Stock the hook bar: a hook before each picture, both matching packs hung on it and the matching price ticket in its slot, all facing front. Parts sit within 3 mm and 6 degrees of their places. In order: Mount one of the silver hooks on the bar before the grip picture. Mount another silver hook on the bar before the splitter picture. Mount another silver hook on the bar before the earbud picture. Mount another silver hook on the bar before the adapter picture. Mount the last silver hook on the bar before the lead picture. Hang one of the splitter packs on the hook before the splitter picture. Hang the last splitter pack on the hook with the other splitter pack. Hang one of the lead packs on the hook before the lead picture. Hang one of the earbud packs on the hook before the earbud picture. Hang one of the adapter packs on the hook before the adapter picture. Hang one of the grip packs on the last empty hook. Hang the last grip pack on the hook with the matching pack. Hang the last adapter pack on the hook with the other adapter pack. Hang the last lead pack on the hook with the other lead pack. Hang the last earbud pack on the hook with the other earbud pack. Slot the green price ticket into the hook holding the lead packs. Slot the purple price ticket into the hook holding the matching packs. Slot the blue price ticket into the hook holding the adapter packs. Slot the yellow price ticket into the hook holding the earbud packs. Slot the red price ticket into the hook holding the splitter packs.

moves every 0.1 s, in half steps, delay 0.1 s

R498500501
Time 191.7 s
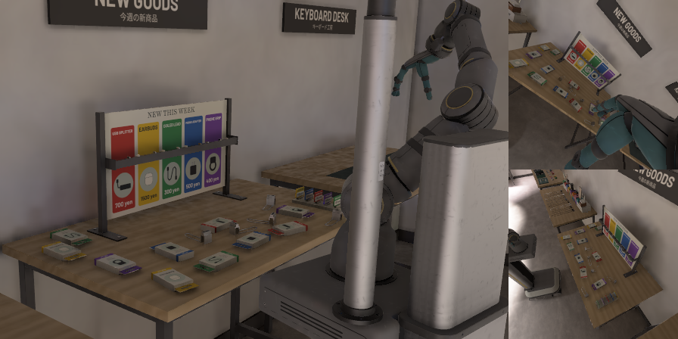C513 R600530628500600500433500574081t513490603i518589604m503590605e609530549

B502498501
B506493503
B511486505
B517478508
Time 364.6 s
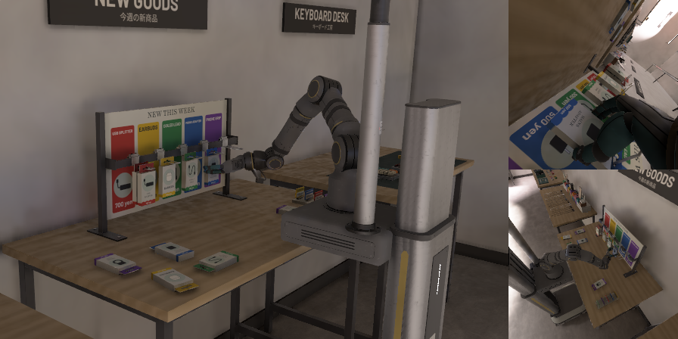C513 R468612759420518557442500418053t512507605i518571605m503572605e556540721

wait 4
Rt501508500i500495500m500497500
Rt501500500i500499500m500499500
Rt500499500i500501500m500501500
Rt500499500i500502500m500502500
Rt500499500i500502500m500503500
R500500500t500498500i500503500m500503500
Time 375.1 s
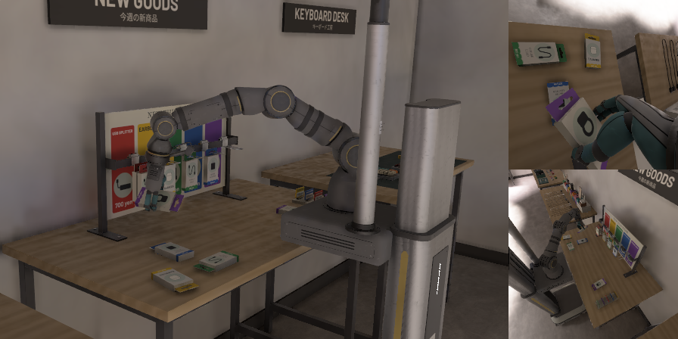C513 R439609654492575566482564425053t513506605i518571605m503571605e519541663

R586466613553458467500
R587470615552458466500
R588472619552458466500
R588478622551456464500
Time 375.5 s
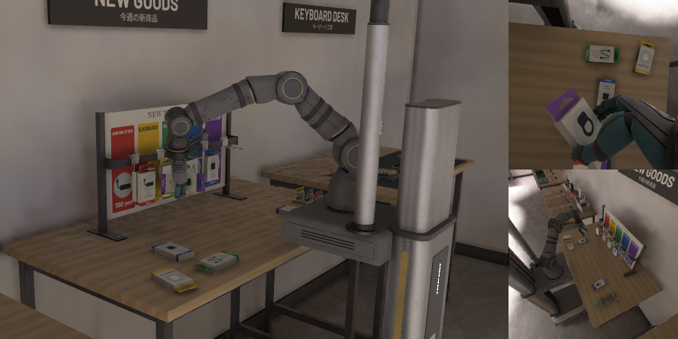C513 R453603673485553583511585448053t513506605i518571605m503571605e527531663

R587482625549456462500
R586488626548456461500
R586490626547458459500
R582496628547458459500
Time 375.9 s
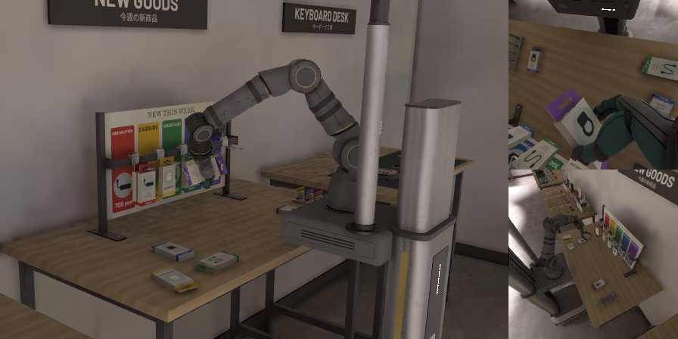C513 R468599694471533590539590480053t513506605i518571605m503571605e536523665

R581500629546458458500
R578506629544458456500
R575508629544458456500
R571514630543458454500
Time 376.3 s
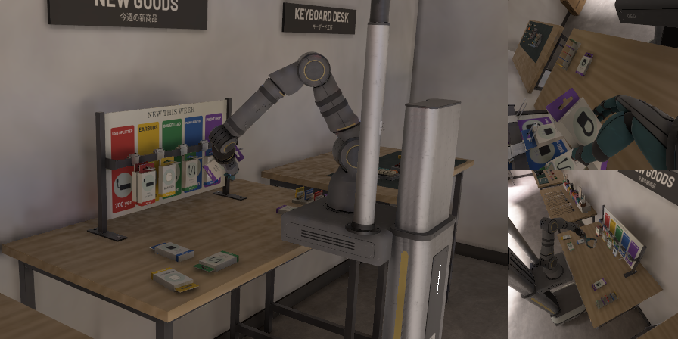C513 R481598715455518587560579515053t513506605i518571605m503571605e542519668

R567518628543458454500
R562524624542460453500
R555526622542460453500
R548530619541460451500
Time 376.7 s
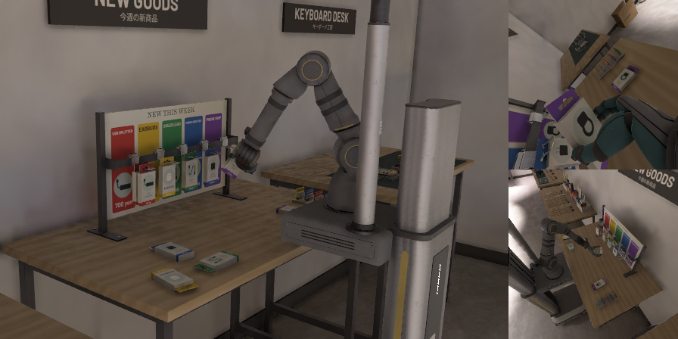C513 R490600733440511579569557544053t513506605i518571605m503571605e542519671

R541534617538460451500
R533540616536464452500
R522542614533468457500
R508538600525474466500
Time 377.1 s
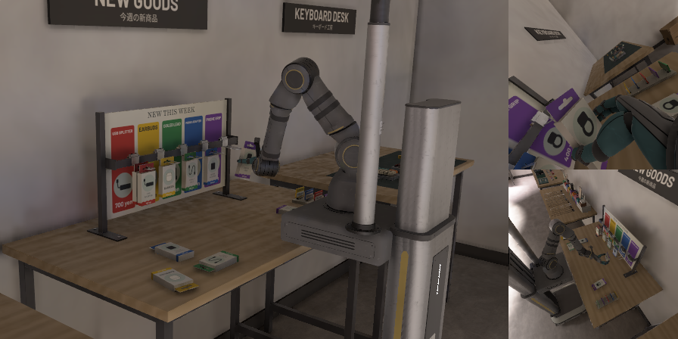C513 R498605755425513565566520572053t513506605i518571605m503571605e533526678

R495530582517482477500
R483520561510490487500t499515499m501494499
R478512544505494494500
R482506526
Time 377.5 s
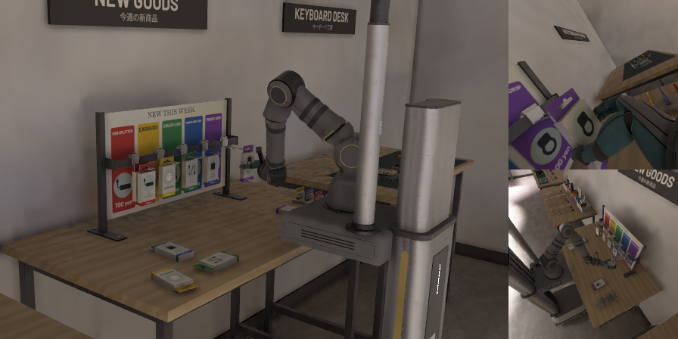C513 R498611770420518558559501581053t513506605i518571605m503571605e525536686

hold
R498500504
Rt502515499i499491500
hold
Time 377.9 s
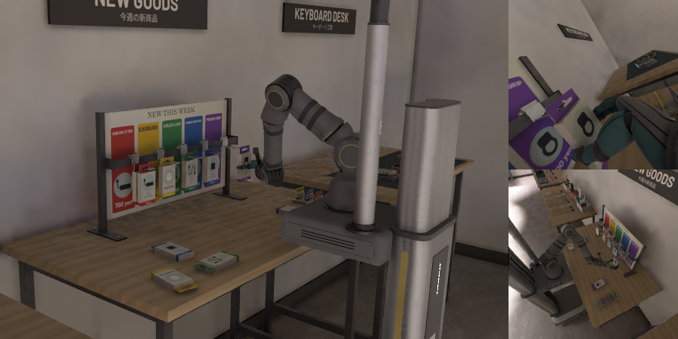C513 R496612773420518557558499582053t512506605i518571605m504571605e524538687

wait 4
R500500500
hold
hold
hold
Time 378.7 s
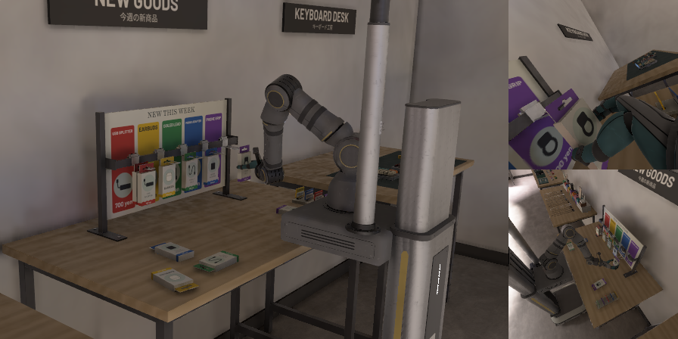C513 R496612773420518557558499582053t513506605i518571605m504571605e524538687

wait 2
R498500504501500502500
R495502506501500504500
R490502510
R487500510
R487500510
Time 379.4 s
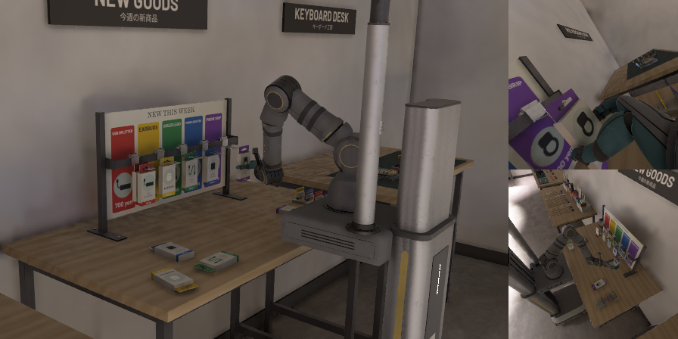C513 R495612774419517557558500582053t513506605i518571605m504571605e523539688

R486500511
R482502513
R479504516
R475502519
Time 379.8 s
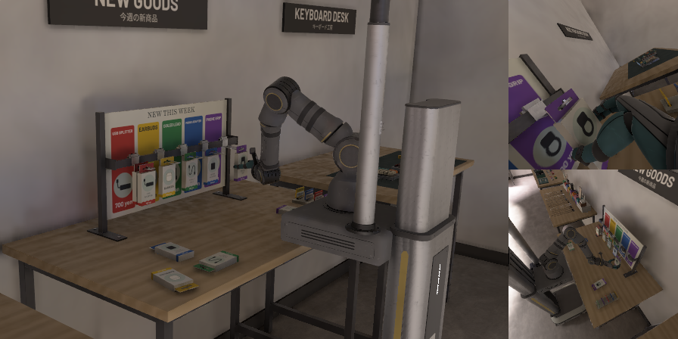C513 R493612775419516557558500582053t513506605i518571605m504571605e522540688

R470500523t502515499m499493499
R467498525
R467498525
R473498521
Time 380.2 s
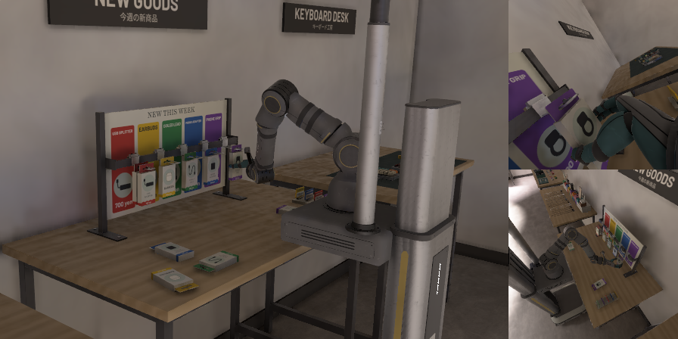C513 R488612779419516557558500582053t513506605i517571605m503571605e521542689

R479500516
R487502510
hold
hold
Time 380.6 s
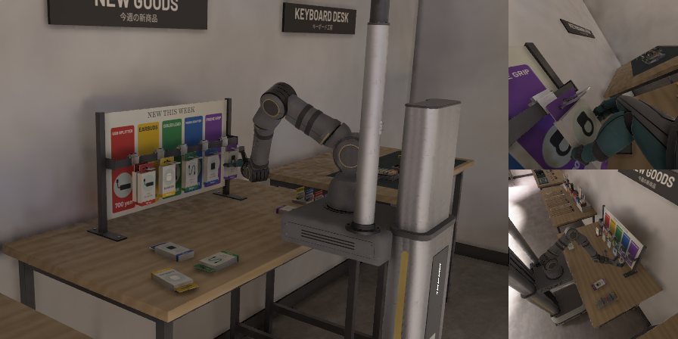C513 R484613782419516557558500582053t514506605i517571605m503571605e520544690

hold
Rt499516498m501494499
hold
hold
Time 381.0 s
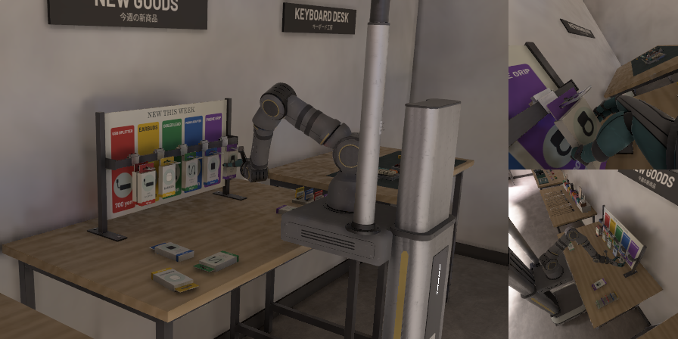C513 R483613782419516557558500582053t514506605i517571605m503571605e520544690

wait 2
R500498500
R500498500501500494500
R500498500500502490500
R501500502500502490500
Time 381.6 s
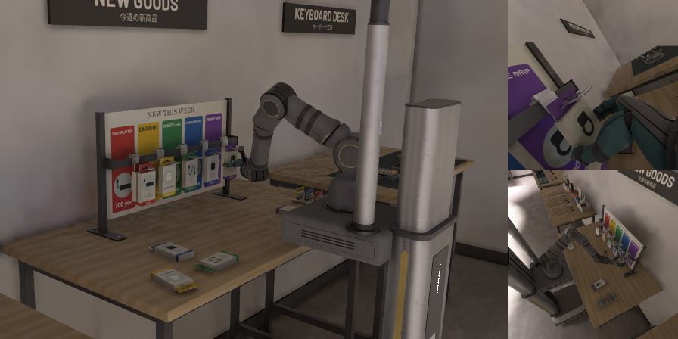C513 R483613782419516557558500582053t513506604i517571605m503571605e520544690

hold
hold
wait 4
Rt500508500i500495500m500497500
Rt499500500i500499500m500499500
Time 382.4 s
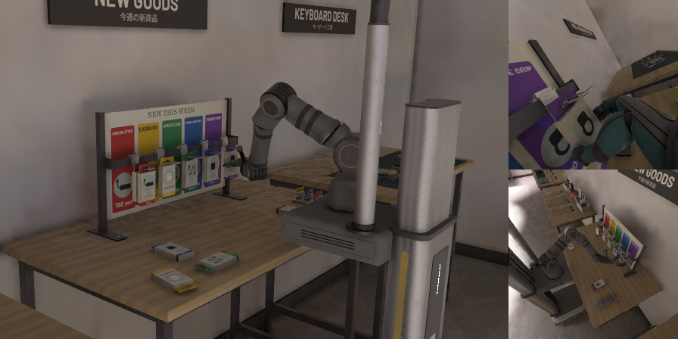C513 R483613782421520558558497581053t513506604i518571605m504571605e520544689

Rt500499500i500501500m500501500
Rt500499500i500502500m500502500
Rt500499500i500502500m500503500
Rt500498500i500503500m500503500
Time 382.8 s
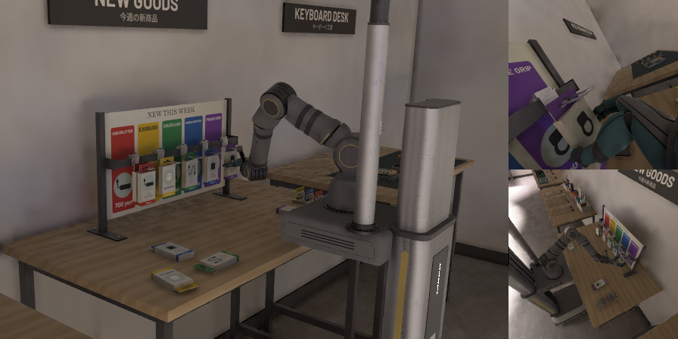C513 R483613782421520558558497581057t514503604i518573605m503573605e520544689

Rt499495500i500506500m500506500
Rt499496500i500505500
hold
hold
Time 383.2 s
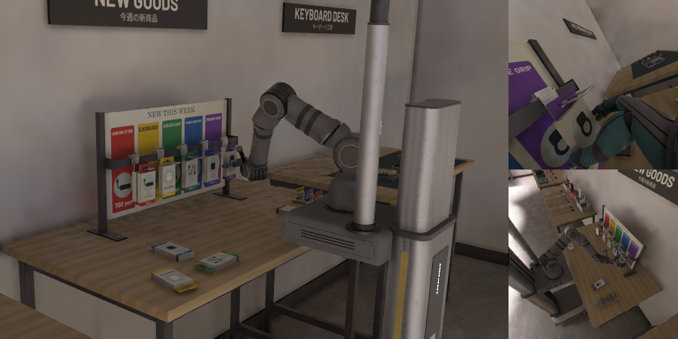C513 R483613782421520558558497581067t513499604i518579606m503579605e520544689

hold
Rt500501500
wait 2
R514500492
R530502480
R546506468493508508500
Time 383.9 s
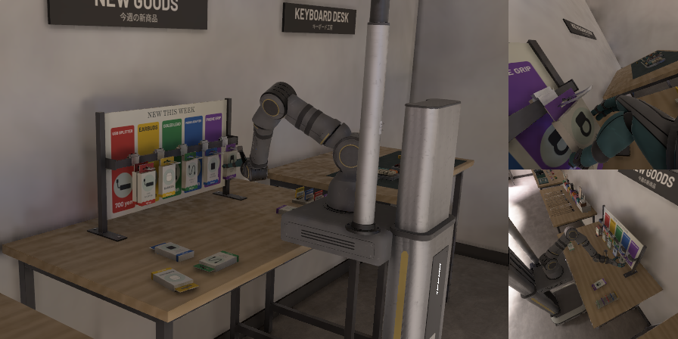C513 R484613782421520558558497581067t513500604i518579606m503579605e520544689

R555514463487518515500
R553518464478532527500
R550524470471542535500t500498500i500502500m500502500
R542524476466546541500
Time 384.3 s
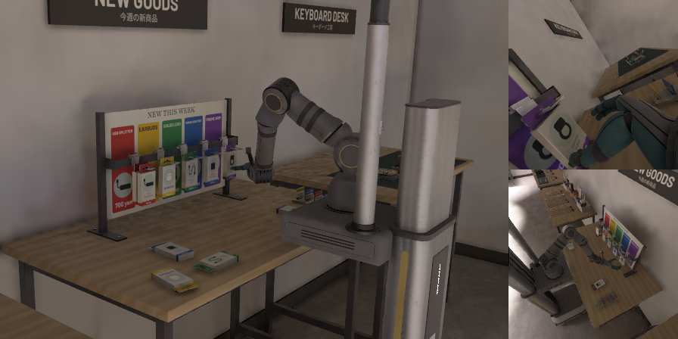C513 R493615775426517565567510574067t513500604i518579606m503579605e522540687

R537524479461548542500t500499500m500501500
R534522482461548542500
R532522483459548541500
R532522483459546541500
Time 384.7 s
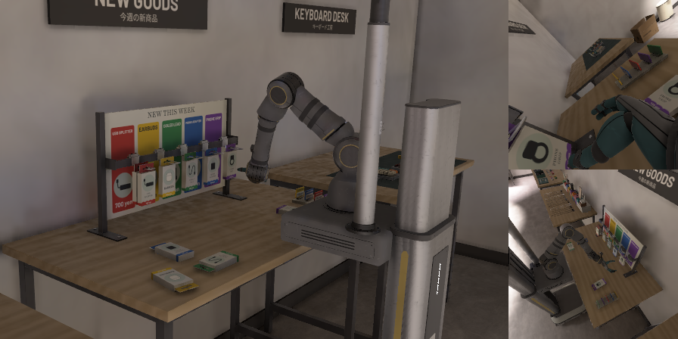C513 R500619772442517580578541547070t513498604i518581606m503581605e525536687

R535520483456544541500
R536520485455544540500
R539518485455542540500
R539518485452542539500
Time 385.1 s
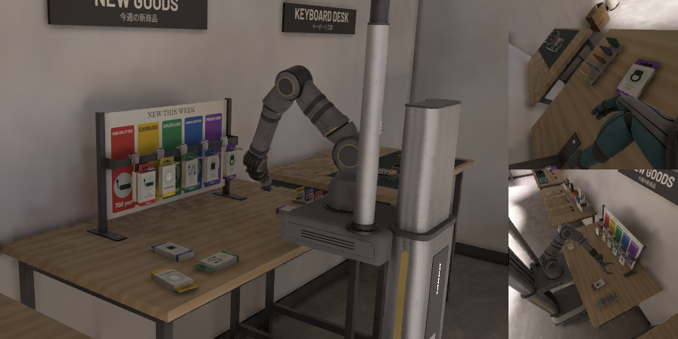C513 R507623769460526588573568513070t513498604i518581606m503581605e531531688

R541516484452542539500
R542514486451542538500
R542514486451542538500
R543512487449540536500
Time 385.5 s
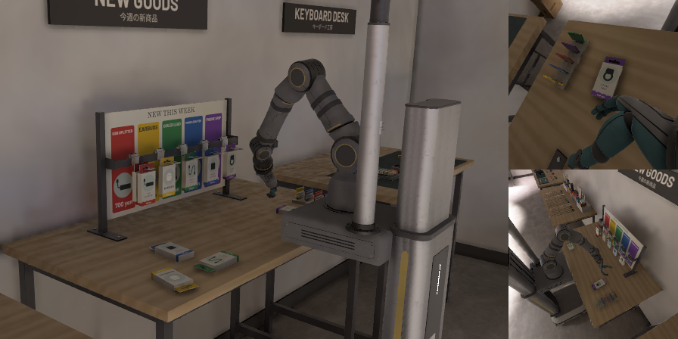C513 R513626767472541587557580481070t513498604i518581606m503581605e540525693

R544510489447540536500
R544508489445540534500
R544506489444540532500
R542506489446540531500
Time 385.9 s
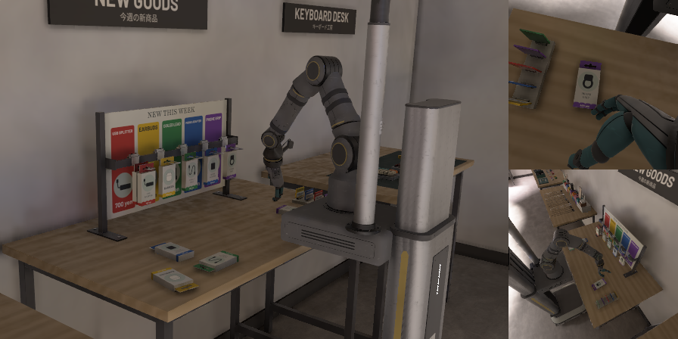C513 R522629764482563576528577443070t513498604i518581606m503581605e553523700

R542504489445540530500
R540504490443542528500
R538504491442542526500
R537504492443542524500
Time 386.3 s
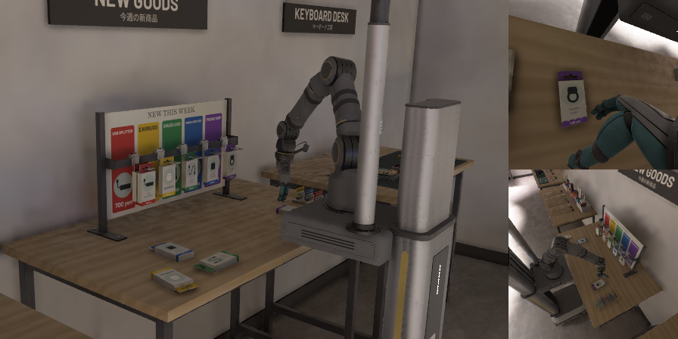C513 R529630761486581556499557418070t513498604i518581606m503581605e564524707

R535506493443544521500
R534508495443544518500
R532512496445544517500
R529518495451540512500
